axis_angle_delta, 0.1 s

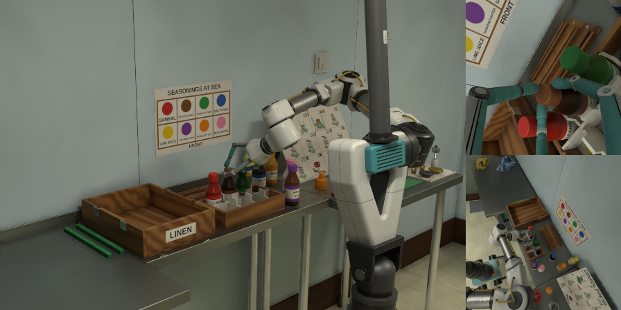R 603 19 974, 83 6 -55, -55 -4 -84, 25, tips 0 -13 199, 19 9 201, -20 8 201. Base. Camera -880 1228 1555, 74 -61 -27, -64 -77 1

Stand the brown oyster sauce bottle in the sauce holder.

position: 0.0 0.0 -0.3; rotation: -0.35 0.82 0.44 0.1; gripper: 1.0; thumb: 0.0 0.0 0.0; index: -1.4 -0.4 -0.4; middle: 1.5 -0.5 -0.4
